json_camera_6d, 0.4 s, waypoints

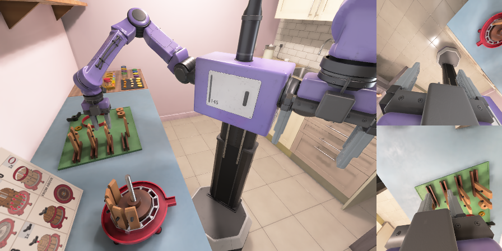R -373 2 741, -1 83 55, -97 12 -20, 40. L 219 38 310, -2 83 56, -81 -34 48, 94. Base. Camera 1468, 2 -83 -56
{"right": {"position": [-0.373, 0.002, 0.741], "rotation": [0.236, 0.538, -0.810, -0.972, 0.119, -0.204], "gripper": 0.040}, "left": {"position": [0.219, 0.038, 0.310], "rotation": [-0.584, 0.443, -0.680, -0.812, -0.339, 0.476], "gripper": 0.094}, "base": [0.000, 0.000, 0.000]}

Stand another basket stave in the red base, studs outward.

{"right": {"position": [-0.412, -0.028, 0.815], "rotation": [0.377, 0.521, -0.765, -0.926, 0.196, -0.323], "gripper": 0.040}, "left": {"position": [0.219, 0.039, 0.310], "rotation": [-0.584, 0.443, -0.681, -0.812, -0.338, 0.476], "gripper": 0.094}, "base": [0.000, 0.000, 0.000]}
